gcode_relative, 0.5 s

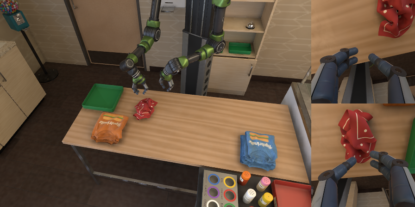R 535 -51 165, 3 1 -100, 46 -89 0, 29, tips 0 -23 146, 12 22 147, -12 22 147. L 393 70 171, 0 1 -100, 13 -99 -1, 22, tips 0 20 146, 12 -19 147, -12 -19 147. Base. Camera 1240 780 1190, -49 -48 -73, -65 76 -6

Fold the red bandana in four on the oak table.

T1 G91 G1 X6.2 Y23.4 Z-39.3 A3.0 B-5.4 C0.1 S27.1
T2 G91 G1 X-4.3 Y1.4 Z-21.0 A0.0 B0.0 C0.0 S22.2
